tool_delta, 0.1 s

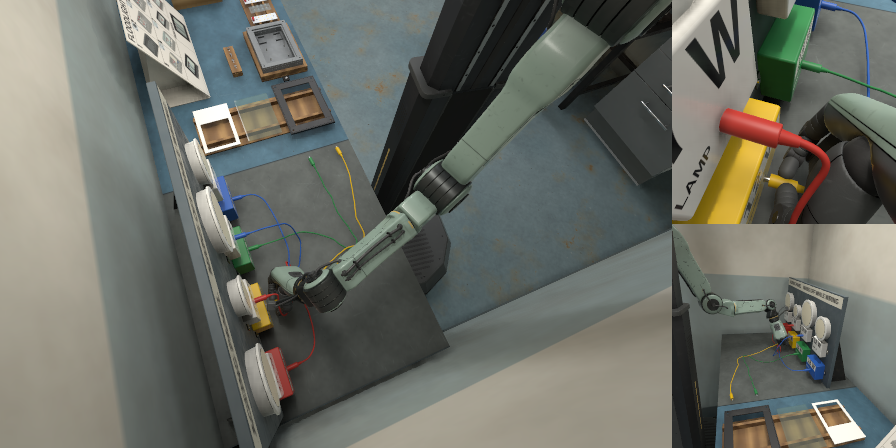R -101 909 137, -31 85 -43, -31 34 89, 0, tips 19 43 129, 25 66 132, 8 54 76, -13 52 68. Base. Camera 946, 6 92 38, 100 -7 0

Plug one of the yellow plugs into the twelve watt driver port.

R506498501500500500500t505517491i503482488m500501499r500499500
